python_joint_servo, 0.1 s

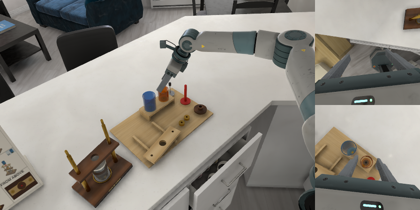R joints 92 70 -98 81 -87 56 -4, 706 -568 136, 45 12 -88, 26 -97 0, 67. L joints 109 46 -96 103 105 -94 57, 590 258 276, 0 0 -100, 0 -100 0, 128. Torso joints 799. Base. Camera 230 130 829, 43 -58 -70, -84 -54 -7
right.servo_j([1.603, 1.215, -1.706, 1.412, -1.512, 0.980, -0.075])
right.gripper.move(0.067)
left.servo_j([1.906, 0.797, -1.679, 1.796, 1.826, -1.647, 0.997])
left.gripper.move(0.128)
torso.move(0.799)
base.move(0.000, 0.000, 0.000)

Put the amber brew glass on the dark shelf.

right.servo_j([1.596, 1.214, -1.708, 1.412, -1.513, 0.971, -0.074])
